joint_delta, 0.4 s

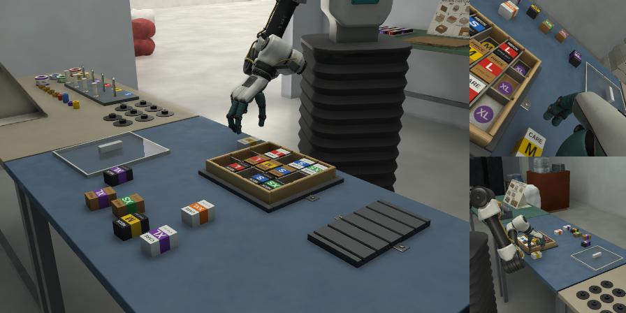R joints -16 24 127 -11 -92 65, 316 -385 75, 0 0 -100, 56 -83 0, 71, tips 15 4 124, 24 90 126, 6 90 125, -10 40 66, -22 39 58. Torso joints 421. Base. Camera 1587 -488 499, -93 4 -38, 5 100 -2

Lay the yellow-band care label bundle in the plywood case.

R491508503505502509501t500500500i500500500m500501500r500500500l500500501 B500500500
